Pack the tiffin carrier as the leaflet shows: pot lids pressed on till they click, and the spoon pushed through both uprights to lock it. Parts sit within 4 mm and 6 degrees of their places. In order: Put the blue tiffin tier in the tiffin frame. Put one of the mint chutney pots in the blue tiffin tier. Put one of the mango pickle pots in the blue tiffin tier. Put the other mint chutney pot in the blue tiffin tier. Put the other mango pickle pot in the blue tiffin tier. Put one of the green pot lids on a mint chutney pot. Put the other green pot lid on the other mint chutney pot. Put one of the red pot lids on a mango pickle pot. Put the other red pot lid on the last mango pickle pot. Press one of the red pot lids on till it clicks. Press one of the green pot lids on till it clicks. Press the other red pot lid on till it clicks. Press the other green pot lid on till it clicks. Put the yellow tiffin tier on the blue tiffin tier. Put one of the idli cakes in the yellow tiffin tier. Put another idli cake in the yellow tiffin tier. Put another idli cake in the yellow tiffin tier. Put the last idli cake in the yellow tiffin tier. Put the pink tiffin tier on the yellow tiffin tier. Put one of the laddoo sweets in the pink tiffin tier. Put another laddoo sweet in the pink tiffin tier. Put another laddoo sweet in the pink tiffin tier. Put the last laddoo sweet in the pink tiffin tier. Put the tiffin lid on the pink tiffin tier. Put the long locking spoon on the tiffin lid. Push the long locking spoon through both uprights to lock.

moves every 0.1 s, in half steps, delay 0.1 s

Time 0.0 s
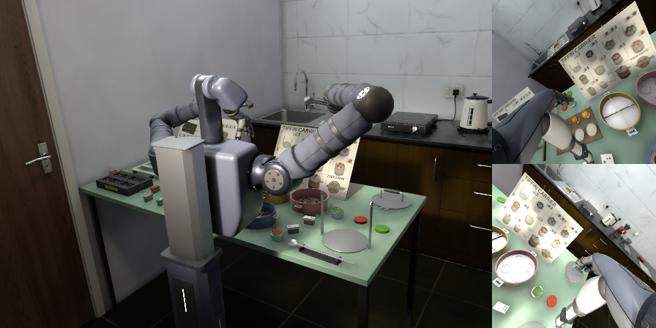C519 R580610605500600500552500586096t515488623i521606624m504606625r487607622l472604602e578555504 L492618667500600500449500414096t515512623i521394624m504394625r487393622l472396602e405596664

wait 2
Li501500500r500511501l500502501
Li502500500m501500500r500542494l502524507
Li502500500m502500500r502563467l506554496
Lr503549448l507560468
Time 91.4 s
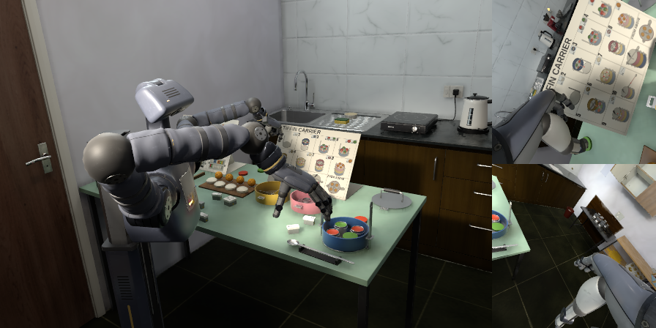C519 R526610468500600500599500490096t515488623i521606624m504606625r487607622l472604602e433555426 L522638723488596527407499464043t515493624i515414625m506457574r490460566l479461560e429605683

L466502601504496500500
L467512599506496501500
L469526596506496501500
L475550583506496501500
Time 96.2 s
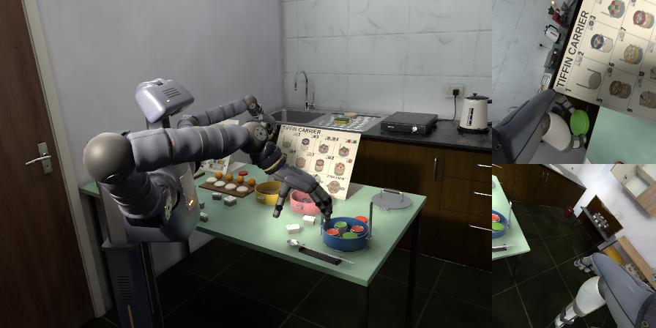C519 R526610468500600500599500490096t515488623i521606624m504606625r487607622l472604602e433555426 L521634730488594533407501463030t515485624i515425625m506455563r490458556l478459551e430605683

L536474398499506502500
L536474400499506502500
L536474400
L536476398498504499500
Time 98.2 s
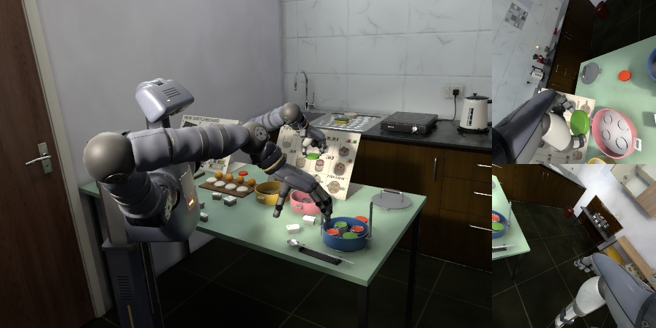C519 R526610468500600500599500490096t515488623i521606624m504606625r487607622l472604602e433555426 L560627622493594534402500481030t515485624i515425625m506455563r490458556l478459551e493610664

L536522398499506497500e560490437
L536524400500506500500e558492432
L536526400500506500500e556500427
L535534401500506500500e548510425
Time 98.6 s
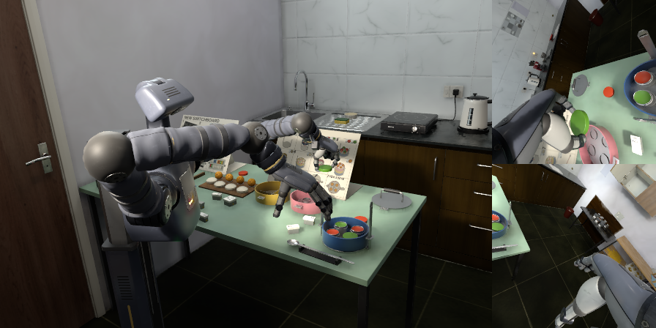C519 R526610468500600500599500490096t515488623i521606624m504606625r487607622l472604602e433555426 L567633600494594534401500485030t515485624i515425625m506455563r490458556l478459551e507608650

L531548409e540516428
L528564420498504499500e531522437
L522584439
L515596458
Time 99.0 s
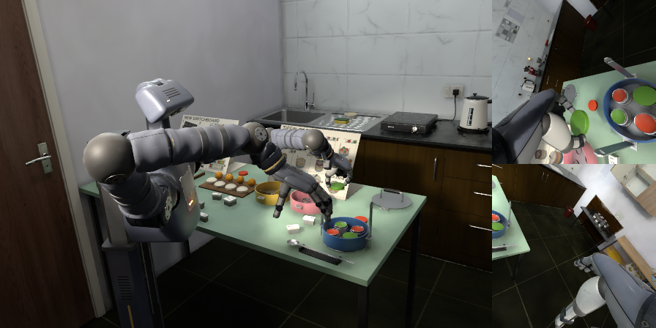C519 R525611468500600500599500490096t515488623i521606624m504606625r487607622l472604602e433555426 L574644581495594534401500488030t515485624i515425625m506455563r490458556l478459551e516612634

L506600477501502498500
L502598490
L501578498
L500554500
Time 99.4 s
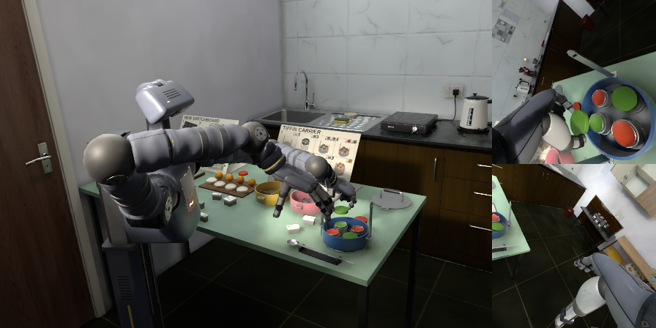C519 R526610468500600500599500490096t515488623i521606624m504606625r487607622l472604602e433556426 L576665577496594535401500488030t515485624i515425625m506455563r490458556l478459551e517622630

L500528500
hold
hold
hold
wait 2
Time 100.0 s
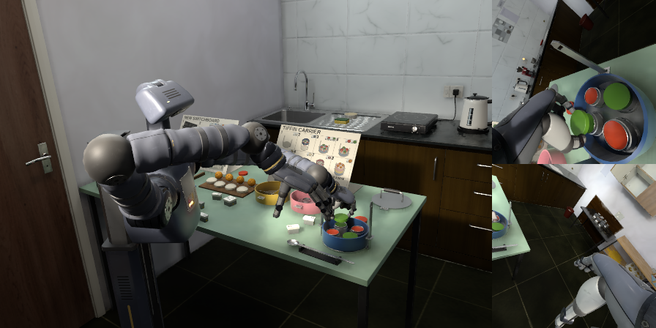C519 R526610468500600500599500490096t515488623i521606624m504606625r487607622l472604602e433556426 L576671577496594535401500489030t515485624i515425625m506455563r490458556l478459551e516626630

hold
L499514502e499496502
L499526502e497504501
L499528502
L498524499
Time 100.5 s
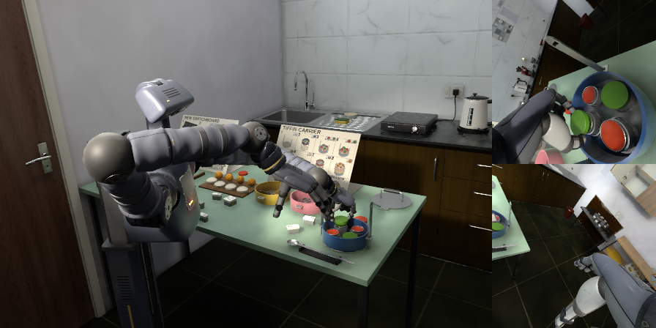C519 R526610468500600500599500490096t515488623i521606624m504606625r487607622l472604602e433555426 L576674577496594535401500488030t515485624i515425625m506455563r490458556l478459551e516626630

L498518499
L500514500
L500508500
hold
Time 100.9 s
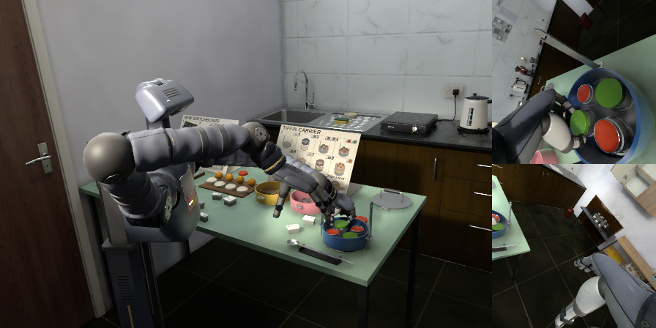C519 R526610468500600500599500490096t515488623i521606624m504606625r487607622l472604602e433555426 L576678577496594535401500488030t515485624i515425625m506455563r490458556l478459551e515628629

hold
Lt500490499i501509499
Lt501500500i500501500
Lt500502500i500499500
Lt500503500i500498500
Lt500503500i500497500
Lt500502500
Lt500499500i500498500m500501503r500500502l500501501
Lm500501506l501503503
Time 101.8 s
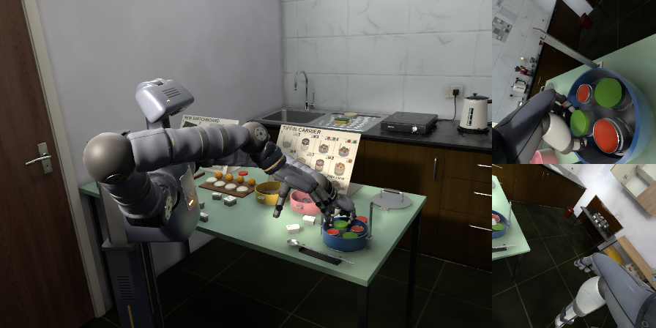C519 R526610468500600500599500490096t515488623i521606624m504606625r487607622l472604602e433555426 L576678577496594535401500489036t515489624i515421625m506455563r490458556l478459551e515628629

L500486500m500500506r500501506l501502505
L500462500m500500506r500501504
L500432500t500505500i500494500m500500505
L500408500m500501504r500500502l500500502
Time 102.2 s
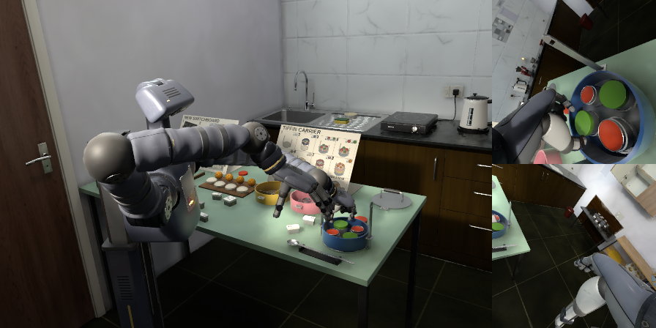C519 R526610468500600500599500490096t515488623i521606624m504606625r487607622l472604602e433555426 L576673577496594535401501489035t515487624i515420625m506456571r490459562l479461556e516627630

L499396502e508448502
L499392502r500500502l500500502e507446499
L497394507m500500501r500500502l501500502e505446503
Re500504500 L490396517497498501500e499450511
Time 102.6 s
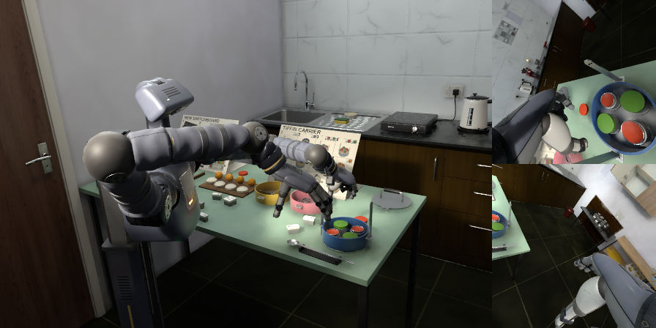C519 R526610468500600500599500490096t515488623i521606624m504606625r487607622l472604602e433555426 L576650577497594534401501489042t515492624i515414625m506457574r490459564l478461558e517617630

L479410541497494501500e490458531
L467432566496490498500r500501501e473448558
L456470585496488498500e458454580
Re500500500 L452494594496488498500e445476589
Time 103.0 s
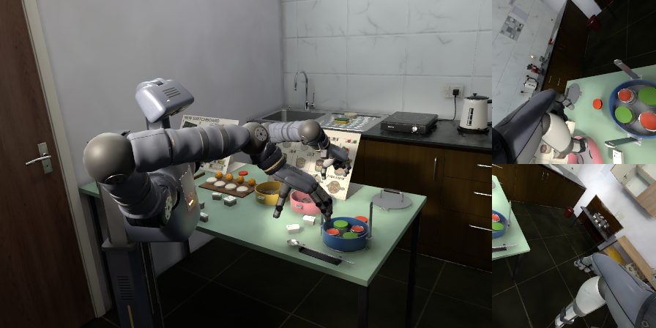C519 R526611467500600500599500490096t515488623i521606624m504606625r487607622l472604602e433555426 L570634587496595532401501484042t515493624i515414625m506457574r490460566l479461559e515607637

L451514596495488497500e439500589
L452524594495486497500
L453524593496486498500
L452524594496488498500
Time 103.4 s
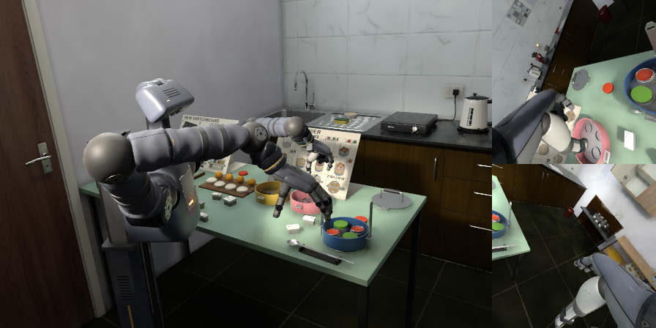C519 R526610468500600500599500490096t515488623i521606624m504606625r487607622l472604602e433555426 L560637608495596528403503474042t515493624i515414625m506457574r490460566l479461559e502605656

L451524596496488498500
L452524594495486497500
L452524594495486497500
L452524594495488497500
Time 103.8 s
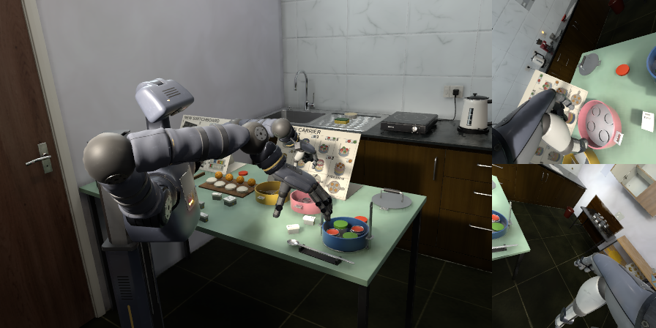C519 R526610468500600500600500490096t515488623i521606624m504606625r487607622l472604602e433555426 L549642628495597524406504465042t515493624i515414625m506457574r490460566l479461559e484609671

L452524594496488498500
L452524594496488498500
L452524594495488497500
L452524594495486497500
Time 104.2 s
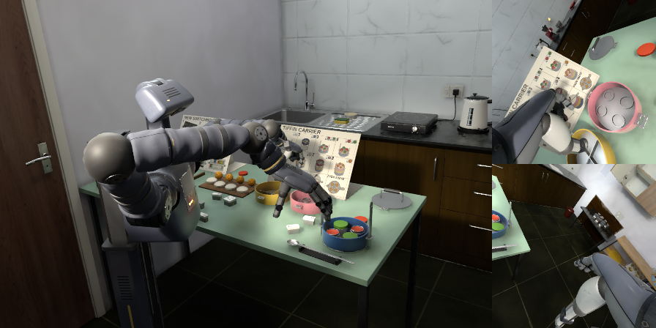C519 R526610468500600500599500490096t515488623i521606624m504606625r487607622l472604602e433555426 L539647648494598520410504457042t515493624i515414625m506457574r490460566l479461559e461609681

L450524594496486498500
L452524594496488498500
L452524594495488497500e406490498
L452524594495486497500e415496493
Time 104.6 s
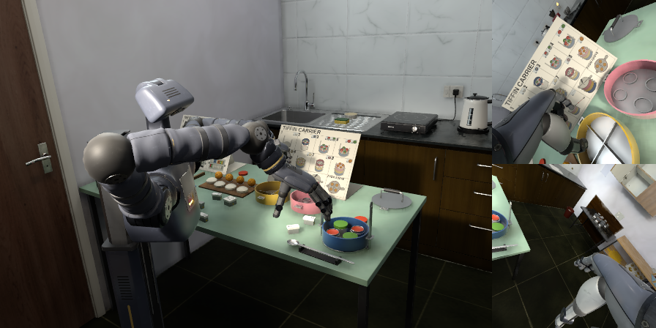C519 R526610468500600500599500490096t515488623i521606624m504606625r487607622l472604602e433555426 L528653669494598516415504448042t515493624i515414625m506457574r490460566l479461559e439606683

L452524594495486496500e419492489
L452526594495488496500e427488486
L450524594496488498500e441494486
L452522594496488498500
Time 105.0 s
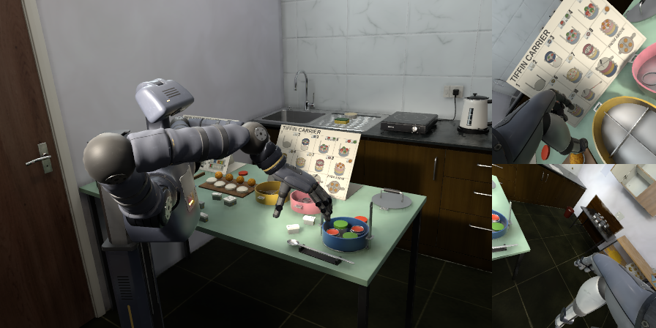C519 R525610468500600500599500490096t515488623i521606624m504606625r487607622l472604602e433555426 L518658689495599512420503440042t515493624i515414625m506457574r490460566l479461559e422605681

L452524594495486497500
L452526594495486496500
L450526594497488496500
L450524594496488498500
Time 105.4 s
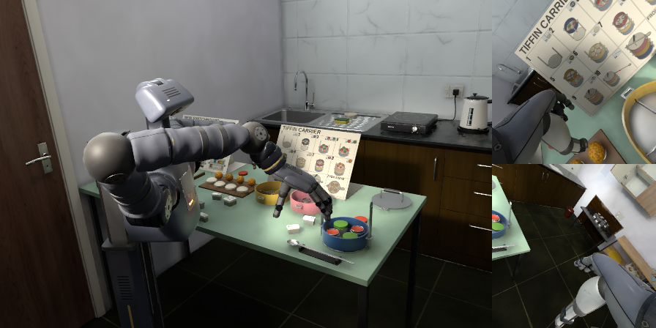C519 R526610468500600500599500490096t515488623i521606624m504606625r487607622l472604602e433555426 L507663709496600508426503432042t515493624i515414625m506457574r490460566l479461559e412603678

L452522594495488497500e485510495
L452524594495486496500
L452524594497486496500
L450524594496488498500
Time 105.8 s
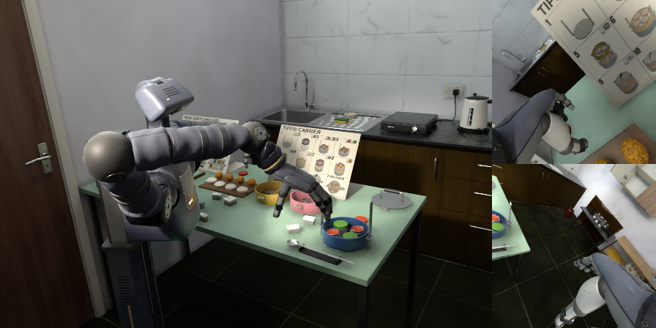C519 R526610468500600500599500490096t515488623i521606624m504606625r487607622l472604602e433555426 L496669730498600504433501425042t515493624i515414625m506457574r490460566l479461559e409604677

L453526591496488498500
L456532585496488498500
L468538564497490496500
L481540535
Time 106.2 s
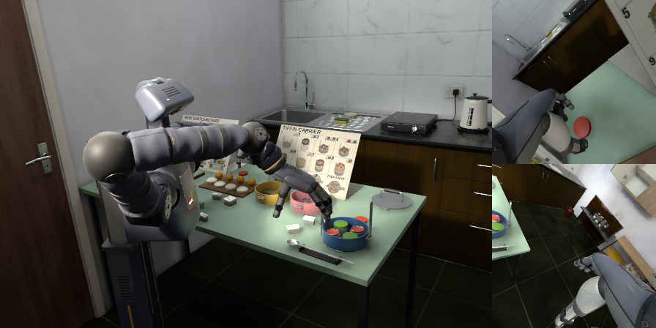C519 R525610468500600500599500490096t515488623i521606624m504606625r487607622l472604602e433555426 L487675748499600500440500420042t515493624i515414625m506457574r490460566l479461559e412606678

L494532513e509516504
L499516502
hold
hold
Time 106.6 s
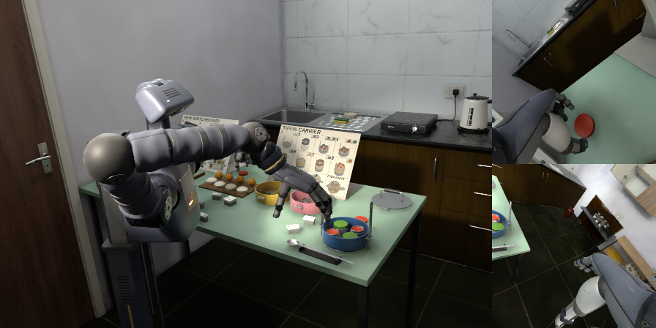C519 R526610468500600500599500490096t515488623i521606624m504606625r487607622l472604602e433556426 L485681751500600500441500419042t515493624i515414625m506457574r490460566l479461559e415610679

hold
hold
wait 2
L500516500
L500532500t500497500i500504500
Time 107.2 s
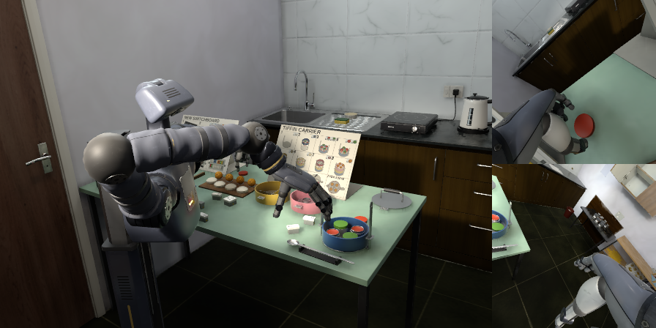C519 R526610468500600500599500490096t515488623i521606624m504606625r487607622l472604602e433555426 L485681751500600500441500419042t515493624i515414625m506457574r490460566l479461559e415609679

L500536500t500496500
L500530500t500496500i500505500
L500516500t500496500i500505500
Li500505500
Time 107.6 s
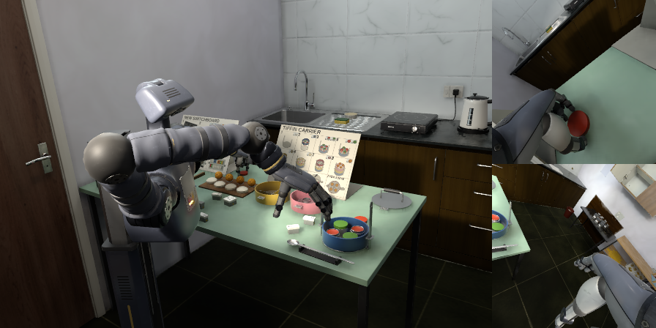C519 R526610468500600500599500490096t515488623i521606624m504606625r487607622l472604602e433555426 L485687751501600500441500419036t515489624i514419625m506457574r490460566l479461559e417611680

Lt501496500i501505500
L500504500499500502500i501505500
Lt500496500i500506500
Lt500496500
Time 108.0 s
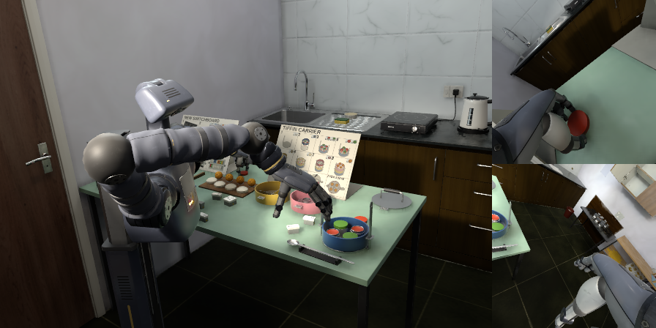C519 R525610468500600500599500490096t515488623i521606624m504606625r487607622l472604602e433555426 L485687751500600500441500419032t515486624i515422626m506457574r490460566l479461559e417611680

Li501504500
Lt501490499i502511498m500500497r500500498l500499498
Lt501484498i503517497r500500497l501500497
Lt501483497i502518496m500500497r500500497l501500497
L500500500t501481497i502518497m500500497r500500497l501500497
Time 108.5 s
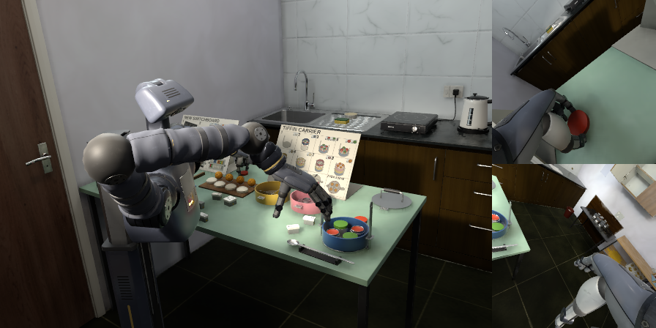C519 R525610468500600500599500490096t515488623i521606624m504606625r487607622l472604602e433555426 L485687751500600500441500419030t515485624i515424625m506457572r490460564l479461557e417611680

L500478500m500500497r500500497
L502450496500502500500m500500497r500500497l500500498
L511426476500508500500
L524420454500516500500m500500497r500499497l500499498
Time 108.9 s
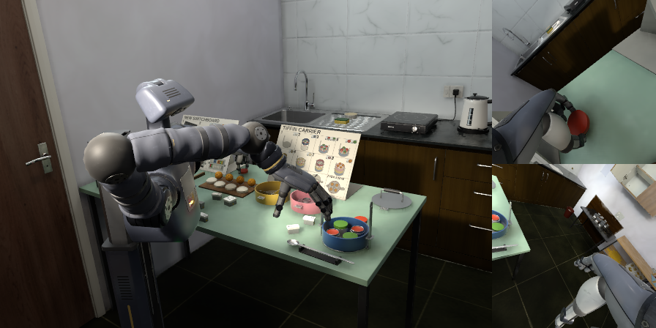C519 R526610468500600500599500490096t515488623i521606624m504606625r487607622l472604602e433555426 L486683751500600500441500419029t515484624i516425625m506457568r490460560l479461554e415609679

L539442430500526500500e474488490
L549470415500532500500t502482497m500500497r500499498l500499498e481500493
L553488405500536500500
L554496404498538499500
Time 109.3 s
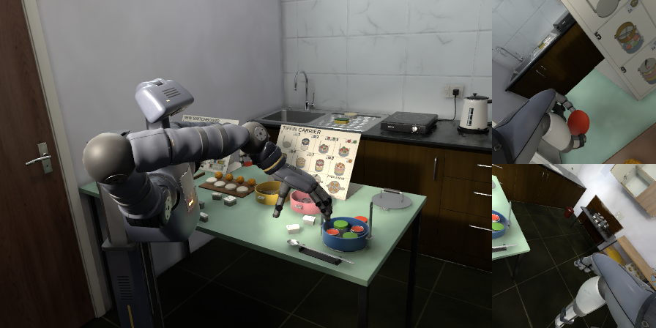C519 R525610468500600500599500490096t515488623i521606624m504606625r487607622l472604602e433555426 L493670737500600501428500431029t515484624i516425625m507456565r490459558l479460552e410607677

L554498402498538499500m500499499r500499499l500499499
L554496402498536499500
L554496402499536502500
L554496402499536502500m500499499r499499499e523504508
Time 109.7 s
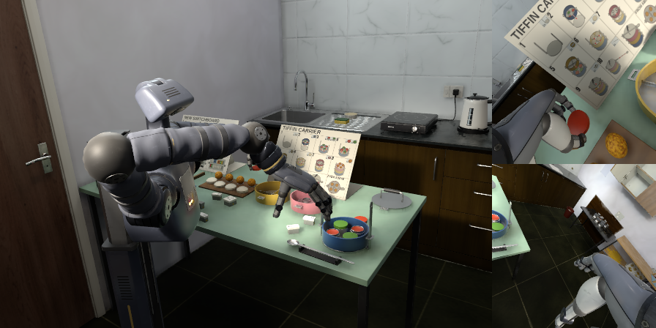C519 R525610468500600500599500490096t515488623i521606624m504606625r487607622l472604602e433555426 L505669716500600500412500453029t515484624i516425625m506456563r490458557l478459551e410606677

L554498402498536499500e524510509
L554496404498536499500e526510510
L554496404498538499500
L554496404498536499500
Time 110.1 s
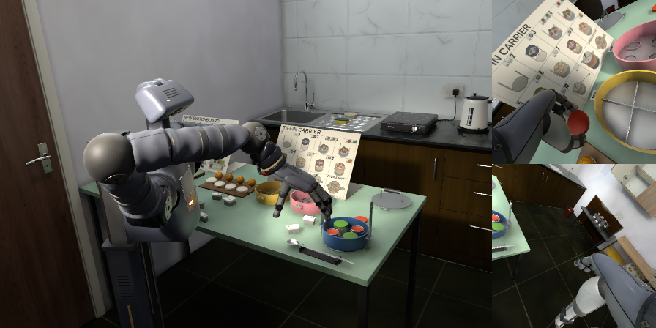C519 R526610468500600500599500490096t515488623i521606624m504606625r487607622l472604602e433555426 L516669695500600500402500479030t515484624i516425625m506455562r490458556l478458551e415607679

L555496404500536500500
L556496403500536500500
L554496402500536500500
L554496404498536499500t503481497r500499500
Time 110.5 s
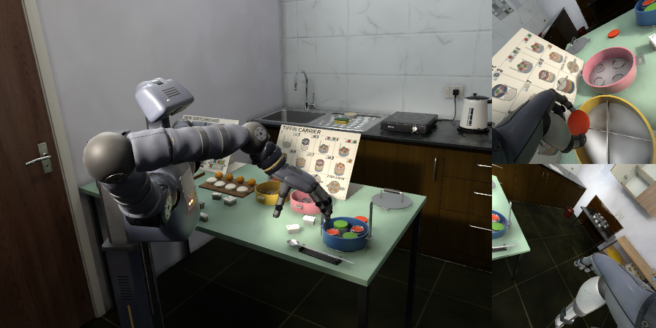C519 R526610468500600500599500490096t515488623i521606624m504606625r487607622l472604602e433555426 L528668674500600500400500506030t515484624i516425625m506455562r490458556l478458551e426607682

L554496404498536499500
L554496404500536500500
L554496402500536500500
L554496404500536500500
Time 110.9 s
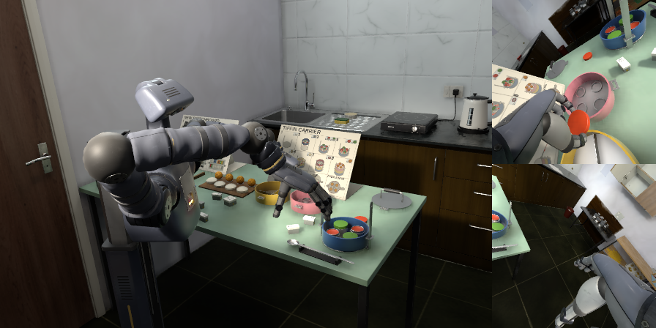C519 R525610468500600500599500490096t515488623i521606624m504606625r487607622l472604602e433555426 L540667653500600500405500532030t517484625i516425625m506455562r490457556l478458551e442608683

L554496404498536499500
L554496404498538499500
L554496404500536500500
L554496404500536500500e597502468
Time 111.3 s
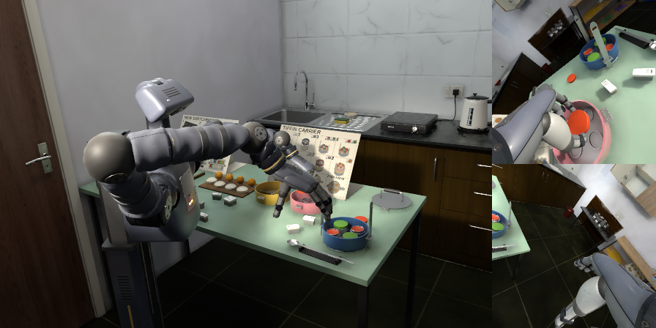C519 R525610468500600500599500490096t515488623i521606624m504606625r487607622l472604602e433555426 L552666632500600500418500557030t517484625i516424625m506455562r490457556l478458551e461610681

L554496402498536499500e596496461
L556494403499536497500e596502450
L554496404501536498500e595504443
L554496404500536500500
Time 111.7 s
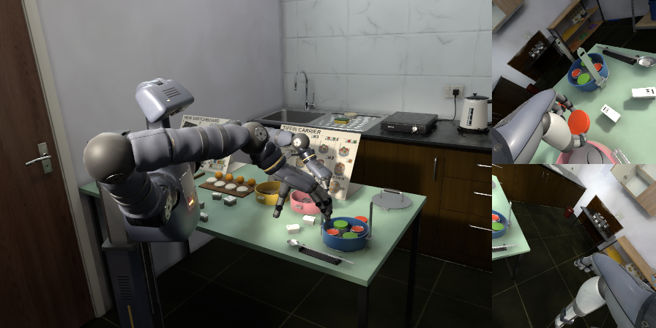C519 R526610468500600500599500490096t515488623i521606624m504606625r487607622l472604602e433555426 L564665611500600500436500577030t517484625i516424625m506455562r490457556l478458551e482611672

L554496404500536500500
L554496404500536500500
L554496404498536499500t500482497
L554498404498536499500
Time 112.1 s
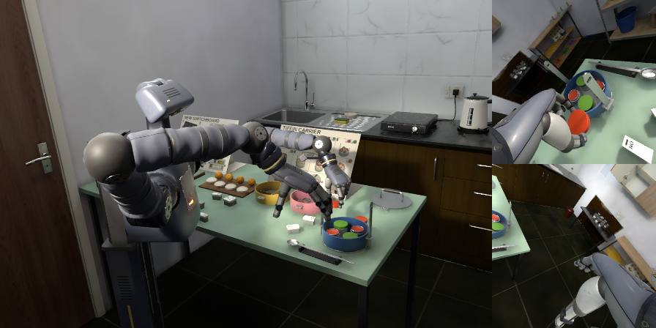C519 R526610468500600500599500490096t515488623i521606624m504606625r487607622l472604602e433555426 L575665590499600500460499592030t517484625i516424625m506455562r490457556l478458551e502612656

L552502407501534498500
L546508415501532498500e558506384
L531524444500520500500e535510415
L514532475500508500500e516514457
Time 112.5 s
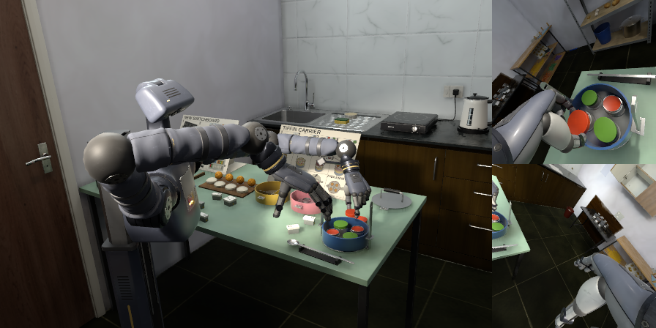C519 R526610468500600500599500490096t515488623i521606624m504606625r487607622l472604602e433555426 L586665571499600500485500599030t516484625i516424625m506455562r490457556l478458551e517615632

L504526495499502497500
L502508501499500497500
hold
hold
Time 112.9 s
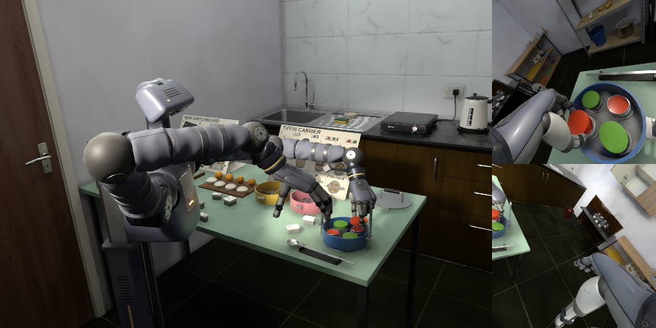C519 R526610468500600500599500490096t515488623i521606624m504606625r487607622l472604602e433555426 L588670567500600500489500599030t516484625i516424625m506455562r490457556l478458551e519617626

L500500500
hold
hold
hold
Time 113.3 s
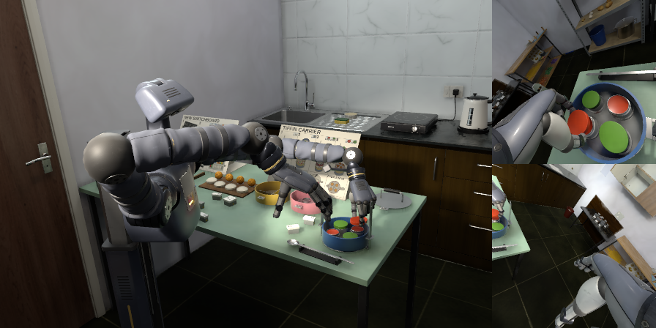C519 R526610468500600500599500490096t515488623i521606624m504606625r487607622l472604602e433555426 L588670567500600500489500599030t516484625i516424625m506455562r490457556l478458551e519617626

L500514500
L500528500
L500532500
L502524501
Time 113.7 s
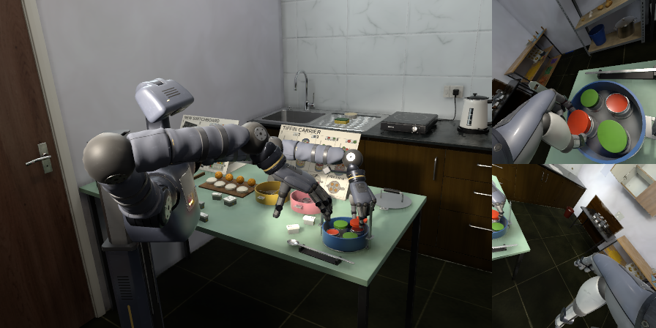C519 R525610468500600500599500490096t515488623i521606624m504606625r487607622l472604602e433555426 L588673567500600500489500599030t516484625i516424625m506455562r490457556l478458551e518619626

L500518500
L500514500
L500508500
hold
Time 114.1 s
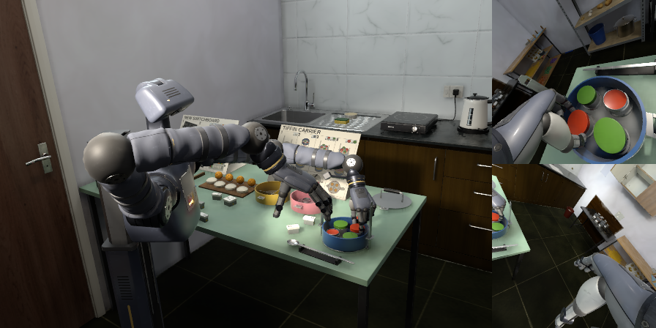C519 R526610468500600500599500490096t515488623i521606624m504606625r487607622l472604602e433555426 L588678567500600500488500599030t516484625i516424625m506455562r490457556l478458551e518621625

hold
Lt502486498i501513498
Lt500495500i500505500
Lt500501500i500499500
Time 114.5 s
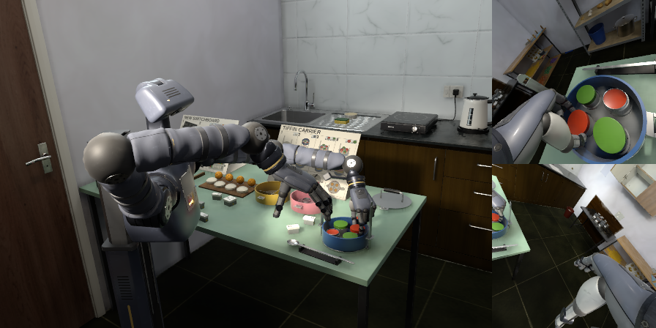C519 R526610468500600500599500490096t515488623i521606624m504606625r487607622l472604602e433555426 L588678567500600500488500599030t516484625i516424626m506455562r490457556l478458551e518622625

Lt499502500i500498500
Lt500503500i501497500
Li500498500
Li500498500m500500501
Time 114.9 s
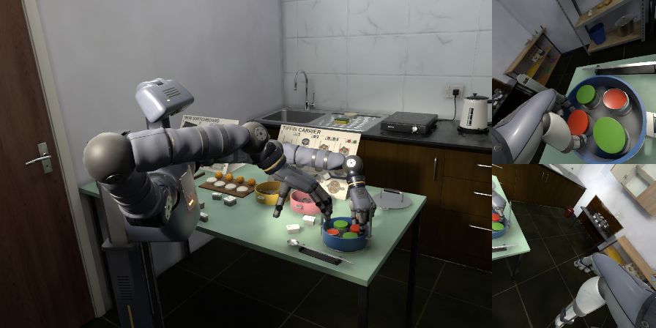C519 R526610468500600500599500490096t515488623i521606624m504606625r487607622l472604602e433555426 L588678567500600500488500599035t516487625i516421626m506455562r490457556l478458551e518621625

Lt499500500m500501505r500500503l500501501
L500496500m500501506r500502506l501502505
L500478500t499499500m500500506r500501504l500501504
L501458503t500504500i500495500m500500506r500502505l501501506
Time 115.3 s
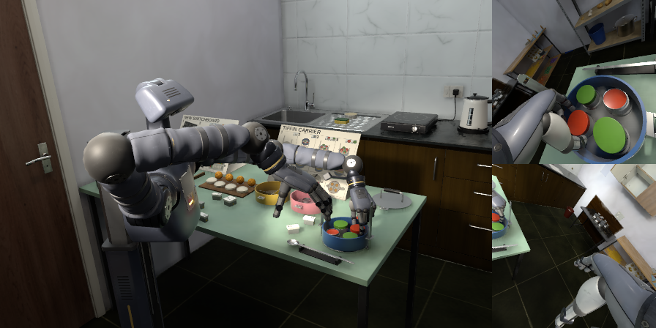C519 R526610468500600500599500490096t515488623i521606624m504606625r487607622l472604602e433555426 L588678567500600500488500599035t515488625i516420626m506456567r490458559l478460553e518621625

L506444516500492500500t500505500i499494500m500501505r500501504
L509446533500484500500r500502503l501501504e495466529
L518472552500476500500r500500502l500500502
L522504566500470500500m500500501
